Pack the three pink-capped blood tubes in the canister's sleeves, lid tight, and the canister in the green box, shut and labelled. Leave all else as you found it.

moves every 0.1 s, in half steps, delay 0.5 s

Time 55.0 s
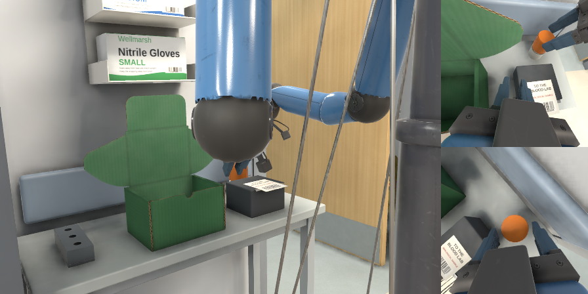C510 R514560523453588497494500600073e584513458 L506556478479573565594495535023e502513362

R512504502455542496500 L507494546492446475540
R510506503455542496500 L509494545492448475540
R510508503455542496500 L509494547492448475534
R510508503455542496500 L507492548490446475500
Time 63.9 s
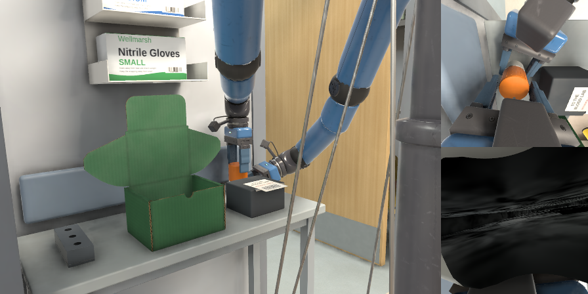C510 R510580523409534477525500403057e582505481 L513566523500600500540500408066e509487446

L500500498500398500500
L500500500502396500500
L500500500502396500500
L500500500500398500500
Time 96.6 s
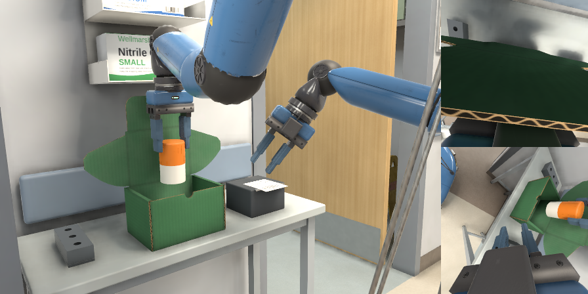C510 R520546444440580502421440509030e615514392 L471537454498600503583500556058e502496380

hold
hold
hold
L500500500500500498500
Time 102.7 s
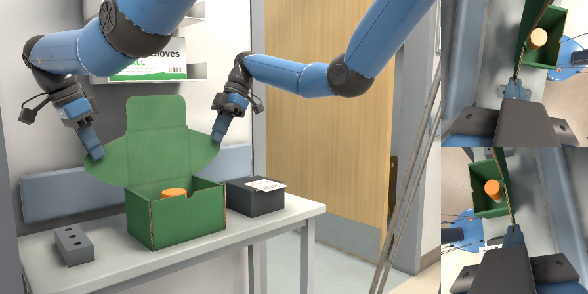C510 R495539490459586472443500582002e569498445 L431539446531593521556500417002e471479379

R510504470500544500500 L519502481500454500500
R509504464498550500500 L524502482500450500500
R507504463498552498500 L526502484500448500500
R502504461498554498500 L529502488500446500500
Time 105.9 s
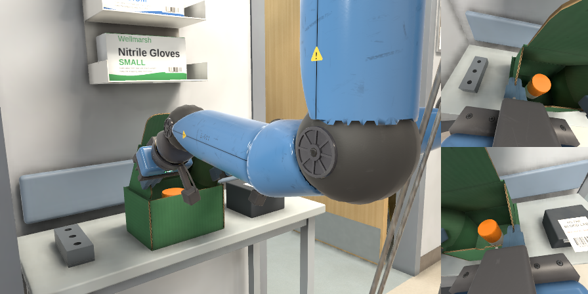C510 R494553457448544573581499559002e603516402 L458551435454556569584501555002e526515326

L507492491
L514484482
L522476469
L527464462498502502500
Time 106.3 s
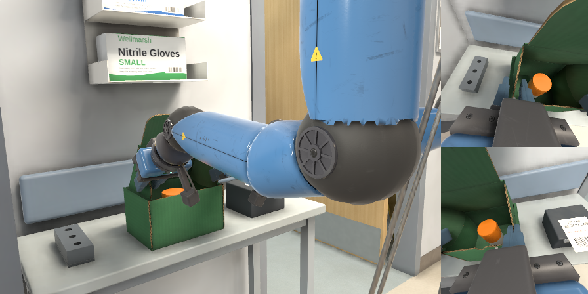C510 R494553457448544573581499558002e603516402 L458552435454556569584502554024e526515326

L527456466495506505500
L525446476489512508500
L524428486480522515500
L526414496473532520500
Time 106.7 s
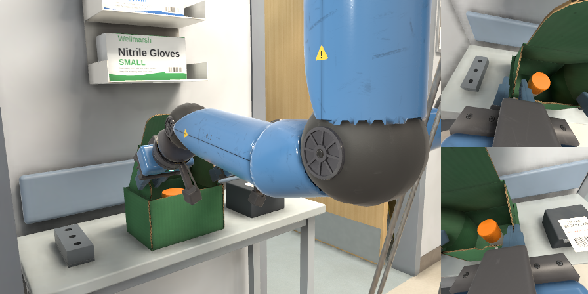C510 R494553457448544573581499558002e603516402 L460550433454556569584502554024e527515323

L523408509467536523500
L517412518465538523540
L509420531467538521540
L502430544467540521540
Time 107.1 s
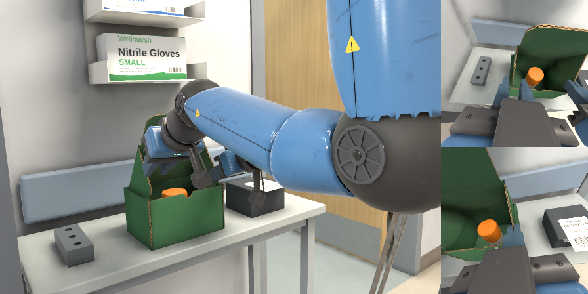C510 R494553457448544573581499558002e603516402 L465540426456558569586507550024e531514316

L498440555467542521540
L493448564466542519540
L492456568466542519540
L490466570467542521500
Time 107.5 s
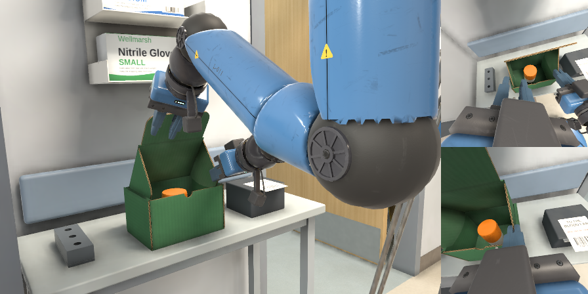C510 R494553457448544573581499558002e603516403 L470521427463566565593531522024e526515324

L490484568469540521500
L489502562473538520500
L493520551479534519500
L498530539482528519500
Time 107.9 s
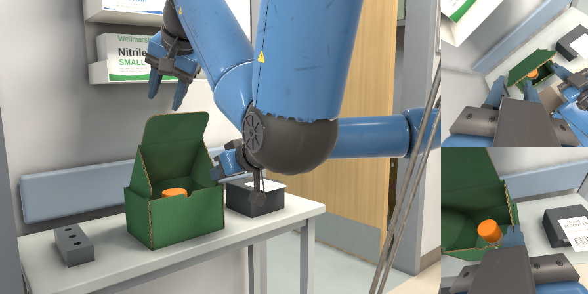C510 R494553457448544573581499558002e603516402 L470507438470576557587546483051e514513349

L501532522486522514500
L505526509491514509500
L506522501495508507500
L506518499497506505500
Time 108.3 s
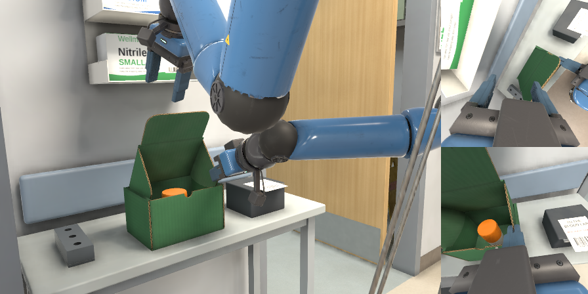C510 R494553457448544573581499558002e603516402 L468504453474585546568550446076e507505369

hold
L502502498
hold
hold
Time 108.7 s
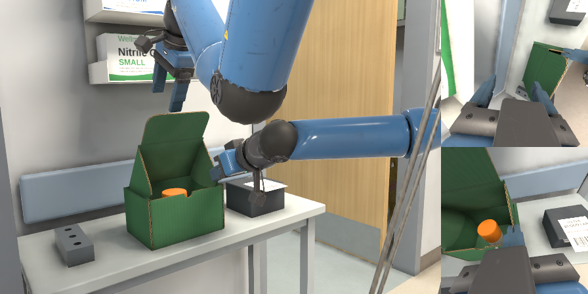C510 R494553457448544573581499558002e603516402 L468510459472587541552550430076e508503372

L503506493
L508516487500498498500
L513530480495498495500
L517538477489500492500
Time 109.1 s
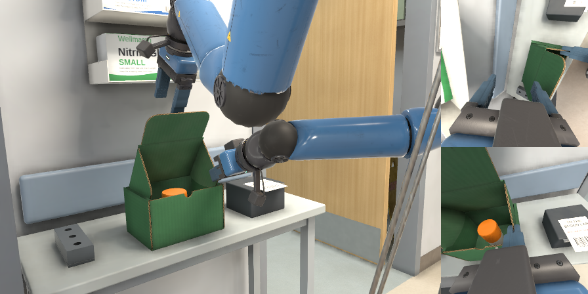C510 R494553457448544573581499558002e603516402 L469513459471587541549550428076e509504371

L515546480486500488500
L512554484484500488497
L508556489484500490500
L507556491486500490484
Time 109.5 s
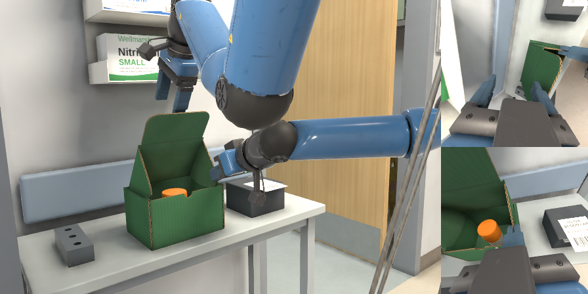C510 R494553457448544573581499558002e603516403 L470514458472587541549550428076e509505369

L503554495486500490500
L498550502487500492483
L495544507486500490500
L494538511484500488500
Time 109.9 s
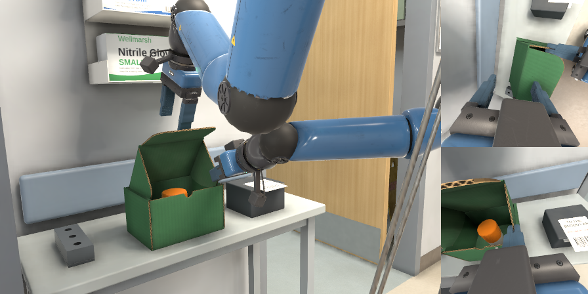C510 R494554457448543573581499558002e603516403 L473524453478592532553538424076e510506368

L493528509486500490500
R500500500500498500518 L493518507493500495500
L497508505498500498500
L498502502
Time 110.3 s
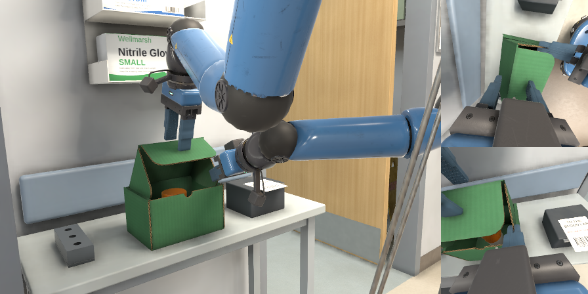C510 R494553457448544573581499558002e603516403 L474535452485597521555526421050e509505369

hold
hold
hold
R507494491
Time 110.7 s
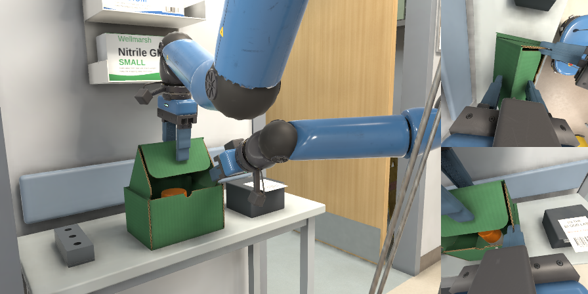C510 R494553457448544573581499559002e603516402 L473541454492599512556514419051e506501374

R515486480
R525478464
R532474457502502498500 L500502500500500500497
R531480465503500495500 L500502500503500504509
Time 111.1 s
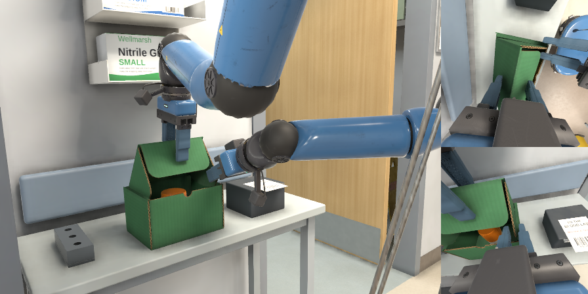C510 R494553457447544573581499559020e603516402 L472541454492599512557514419051e505501375

R527490480509498493500 L500504498507500505500
R533500491518496485500 L502508498514500510500
R542506498527492478500 L503514495520500515500
R551514507536490469500 L507520491525500519500
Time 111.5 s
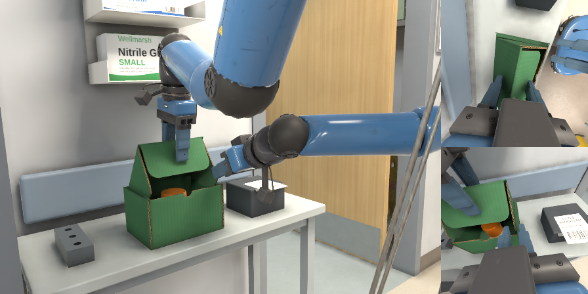C510 R499550451448544573581498559020e608515402 L472541454493599512557514419051e505501375

R555520516543488463503 L508524489527500518500
R552524521545488461500 L508528487527500520500
R548528523545488461500 L508528489527500520500
R548528525545488461500 L507530491527500520500
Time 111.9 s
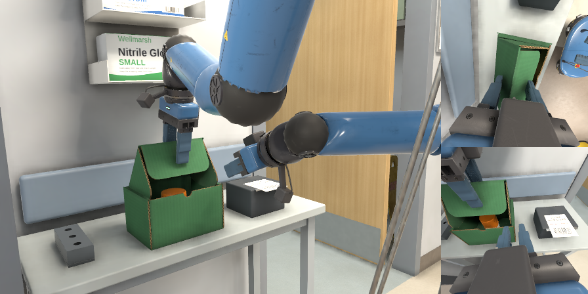C510 R505548447449542576580489559020e614515403 L473542454488598517556521420051e507503371

R548528525545488461503 L507528491525500517515
R546528528545488461500 L508520489502502502500
R544528528543488461500 L510510486480502485500
R543528530543488461500 L508504489471500478500
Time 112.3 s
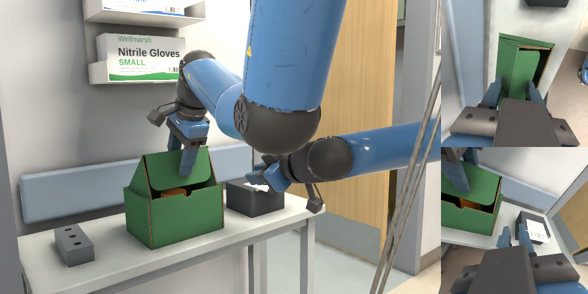C510 R518553450452529583563446555020e622514403 L474547451473588538550547427051e514511357

R539526533543488461500 L505502491469500478500
R529524532540490466500 L505502491466500477500
R519520532532490471500 L505504491466500477500
R508514529523494480500 L507512491471500480500
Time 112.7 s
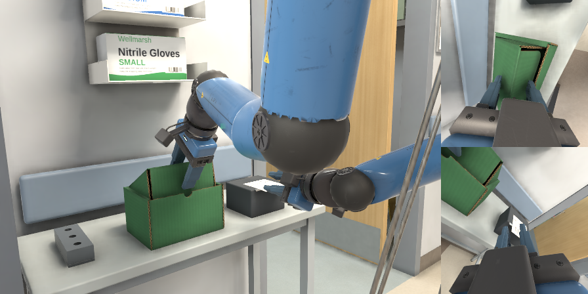C510 R528559456451514586537414535023e627512402 L476552449469583546547555431061e518514346

R501508524514496488500 L507522491477500483500
R498502514 L505530493484500488500
R499500504502500498500 L503530495489500494500
R500500500 L502524498
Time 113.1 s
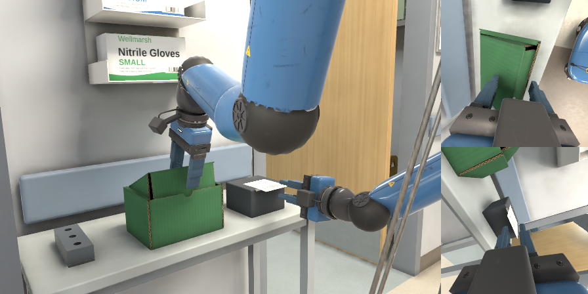C510 R536564462446504584511401511023e627512396 L477552447482595527554532422066e514511357

L500518498
hold
hold
hold
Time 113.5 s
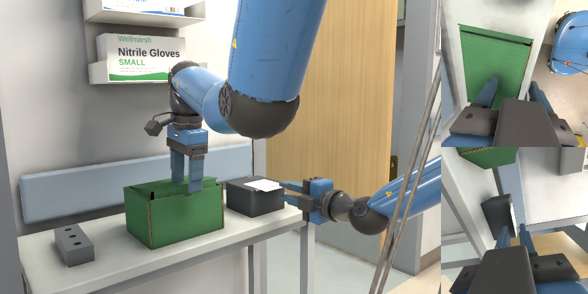C510 R537567467443500582500400500023e623513393 L479557445494599508556510418066e510507365

hold
hold
hold
hold
